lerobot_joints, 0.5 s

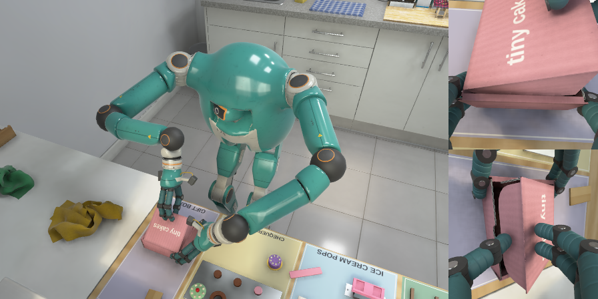R joints 93 46 -59 113 51 -85 79, 558 -27 91, 54 17 -83, 84 2 55, 24, tips 0 -21 146, 12 20 146, -12 20 146. L joints 102 54 -87 76 -44 46 -159, 596 36 28, 1 -71 -71, -100 -1 -1, 104, tips 0 61 146, 12 -60 147, -12 -60 147. Torso joints 400. Base. Camera 1040 400 931, -66 -32 -68, -40 91 -4
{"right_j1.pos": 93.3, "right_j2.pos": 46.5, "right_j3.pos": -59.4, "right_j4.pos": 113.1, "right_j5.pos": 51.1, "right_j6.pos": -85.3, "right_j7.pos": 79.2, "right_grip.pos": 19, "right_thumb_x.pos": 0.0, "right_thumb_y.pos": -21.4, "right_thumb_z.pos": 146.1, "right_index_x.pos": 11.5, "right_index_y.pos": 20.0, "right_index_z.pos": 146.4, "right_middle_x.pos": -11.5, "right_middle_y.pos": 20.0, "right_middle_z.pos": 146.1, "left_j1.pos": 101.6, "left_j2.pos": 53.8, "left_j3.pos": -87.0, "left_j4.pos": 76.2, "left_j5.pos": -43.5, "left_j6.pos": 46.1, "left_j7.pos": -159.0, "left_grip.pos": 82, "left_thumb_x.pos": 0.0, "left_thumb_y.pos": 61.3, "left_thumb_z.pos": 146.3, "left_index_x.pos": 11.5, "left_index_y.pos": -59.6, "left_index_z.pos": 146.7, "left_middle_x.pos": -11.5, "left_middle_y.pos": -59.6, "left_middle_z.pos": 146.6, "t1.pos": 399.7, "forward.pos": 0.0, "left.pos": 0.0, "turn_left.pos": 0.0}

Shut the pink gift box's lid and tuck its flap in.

{"right_j1.pos": 91.9, "right_j2.pos": 44.5, "right_j3.pos": -62.0, "right_j4.pos": 113.3, "right_j5.pos": 47.1, "right_j6.pos": -86.9, "right_j7.pos": 81.5, "right_grip.pos": 19, "right_thumb_x.pos": 0.0, "right_thumb_y.pos": -21.4, "right_thumb_z.pos": 145.1, "right_index_x.pos": 11.5, "right_index_y.pos": 20.1, "right_index_z.pos": 146.4, "right_middle_x.pos": -11.5, "right_middle_y.pos": 19.9, "right_middle_z.pos": 147.0, "left_j1.pos": 101.6, "left_j2.pos": 53.7, "left_j3.pos": -87.0, "left_j4.pos": 76.2, "left_j5.pos": -43.5, "left_j6.pos": 46.2, "left_j7.pos": -159.0, "left_grip.pos": 71, "left_thumb_x.pos": 0.0, "left_thumb_y.pos": 52.4, "left_thumb_z.pos": 147.8, "left_index_x.pos": 11.5, "left_index_y.pos": -49.4, "left_index_z.pos": 148.0, "left_middle_x.pos": -11.5, "left_middle_y.pos": -49.4, "left_middle_z.pos": 147.9, "t1.pos": 399.7, "forward.pos": -0.1, "left.pos": 0.2, "turn_left.pos": 0.0}
